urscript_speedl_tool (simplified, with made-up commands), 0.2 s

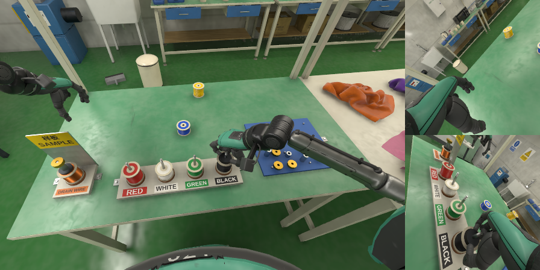R 78 496 302, 0 100 -1, -80 0 60, 20, tips 17 22 107, 17 70 108, 6 45 63, -10 43 56, -22 41 51. L -416 400 438, 0 100 1, -16 1 -99, 74, tips 15 -2 125, 23 -91 125, 7 -91 125, -10 -40 66, -22 -39 59. Base. Head -8 49. Camera 569, 0 78 63, 100 -1 0

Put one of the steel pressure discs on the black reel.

right: speedl(in_tool([0.000, 0.000, 0.000, 0.00, 0.00, 0.00]), a=5)
right: rq_move(241)
right: set_thumb([0.000, -0.016, 0.007])
right: set_index([-0.002, 0.016, 0.006])
right: set_middle([0.000, 0.000, 0.000])
right: set_ring([0.000, 0.000, 0.000])
right: set_little([0.000, 0.000, 0.000])
left: speedl(in_tool([0.000, 0.000, 0.000, 0.00, 0.00, 0.00]), a=5)
left: rq_move(59)
left: set_thumb([0.000, 0.000, 0.000])
left: set_index([0.000, 0.000, 0.000])
left: set_middle([0.000, 0.000, 0.000])
left: set_ring([0.000, 0.000, 0.000])
left: set_little([0.000, 0.000, 0.000])
set_base([0.000, 0.000, 0.00])
set_head([0.00, 0.00])
